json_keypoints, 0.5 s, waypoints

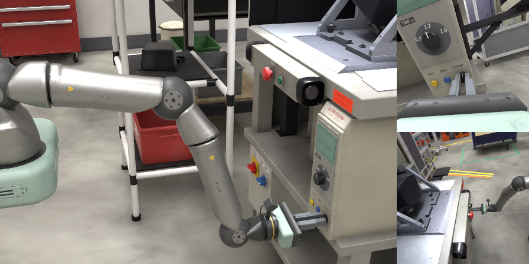R 767 -142 555, 100 0 0, 0 -98 -20, 10. Camera 235 -1084 1267, 21 89 -41, 97 -23 -1
{"arm": {"points": [646.9, -141.8, 555.5, 766.9, -127.7, 558.3, 766.8, -156.8, 552.2]}}

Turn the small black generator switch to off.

{"arm": {"points": [646.6, -141.9, 555.7, 766.7, -132.4, 554.7, 766.6, -152.4, 554.8]}}
